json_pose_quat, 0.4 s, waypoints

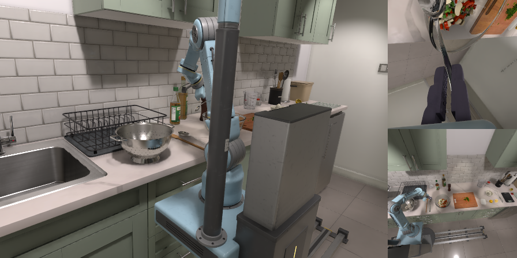R 414 -278 1138, -10 -65 -75, 60 -65 48, 7. Base. Camera -441 653 1351, 68 -67 -29, -69 -72 5
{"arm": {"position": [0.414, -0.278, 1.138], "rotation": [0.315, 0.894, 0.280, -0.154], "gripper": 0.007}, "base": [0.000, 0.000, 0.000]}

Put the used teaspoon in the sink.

{"arm": {"position": [0.451, -0.127, 1.124], "rotation": [0.179, 0.925, 0.333, -0.040], "gripper": 0.000}}
